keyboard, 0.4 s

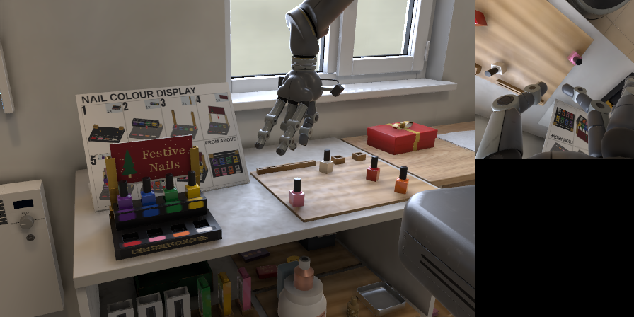R 149 305 970, -3 100 2, -63 -1 -77, 27, tips 0 -27 176, 30 125 157, 0 24 178, -30 124 157. Camera 1260, 0 34 94, 100 1 0

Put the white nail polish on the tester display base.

> d60 f15 w73 k1 q1 l1
